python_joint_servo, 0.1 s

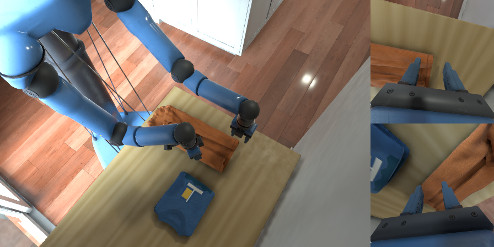R joints -15 23 100 7 -115 -30, 552 -63 88, 11 14 -98, -74 67 1, 43. L joints -11 49 52 0 -102 -83, 685 97 78, -1 0 -100, 100 -7 -1, 52. Torso joints 601. Base. Camera 757 -416 1135, -26 38 -89, 87 49 -5
right.servo_j([-0.264, 0.404, 1.743, 0.117, -1.999, -0.517])
right.gripper.move(0.043)
left.servo_j([-0.193, 0.860, 0.906, 0.001, -1.773, -1.448])
left.gripper.move(0.052)
torso.move(0.601)
base.move(0.000, 0.000, 0.000)

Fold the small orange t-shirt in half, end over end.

right.servo_j([-0.262, 0.481, 1.610, 0.095, -1.976, -0.673])
left.servo_j([-0.199, 0.856, 0.911, 0.002, -1.773, -1.442])
